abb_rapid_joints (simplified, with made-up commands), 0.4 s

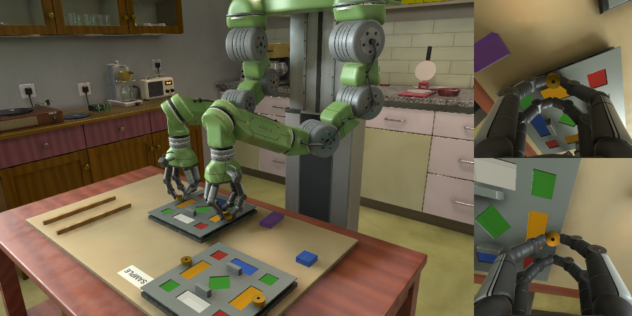R joints -7 -35 94 43 45 -127 128, 450 -152 48, 0 0 -100, 24 -97 0, 16, tips 19 -16 146, 18 16 146, -18 5 142, -18 -4 142. L joints -24 -9 54 68 61 -150 -118, 461 30 47, 1 0 -100, 92 -39 1, 16, tips 18 16 145, 18 -16 146, -18 -5 141, -18 4 141. Torso joints 658. Base. Camera 1101 660 480, -71 -64 -30, -66 75 -3
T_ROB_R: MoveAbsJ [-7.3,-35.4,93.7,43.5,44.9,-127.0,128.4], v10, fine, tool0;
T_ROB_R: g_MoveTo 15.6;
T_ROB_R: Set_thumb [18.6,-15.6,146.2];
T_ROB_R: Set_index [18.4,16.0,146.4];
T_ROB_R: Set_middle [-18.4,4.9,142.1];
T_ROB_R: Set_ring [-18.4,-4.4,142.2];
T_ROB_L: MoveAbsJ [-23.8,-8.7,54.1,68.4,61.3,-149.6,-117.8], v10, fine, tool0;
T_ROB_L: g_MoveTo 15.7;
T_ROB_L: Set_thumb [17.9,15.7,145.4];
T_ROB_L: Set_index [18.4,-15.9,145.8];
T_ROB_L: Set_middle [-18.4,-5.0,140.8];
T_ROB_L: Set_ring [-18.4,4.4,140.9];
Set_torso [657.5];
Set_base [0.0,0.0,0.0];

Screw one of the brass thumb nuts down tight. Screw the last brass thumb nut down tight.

T_ROB_R: MoveAbsJ [-8.4,-35.1,93.7,43.4,44.9,-127.0,151.6], v20, fine, tool0;
T_ROB_R: g_MoveTo 0.7;
T_ROB_R: Set_thumb [18.7,17.6,126.6];
T_ROB_R: Set_index [18.4,-30.0,113.9];
T_ROB_R: Set_middle [-18.4,-28.7,117.3];
T_ROB_R: Set_ring [-18.4,28.4,117.4];
T_ROB_L: MoveAbsJ [-23.1,-10.4,52.8,72.7,64.8,-153.7,-156.1], v50, fine, tool0;
T_ROB_L: g_MoveTo 0.7;
T_ROB_L: Set_thumb [18.0,-14.7,128.2];
T_ROB_L: Set_index [19.4,28.7,114.9];
T_ROB_L: Set_middle [-18.4,24.3,120.0];
T_ROB_L: Set_ring [-18.4,-25.8,119.8];
Set_base [0.2,0.2,0.0];
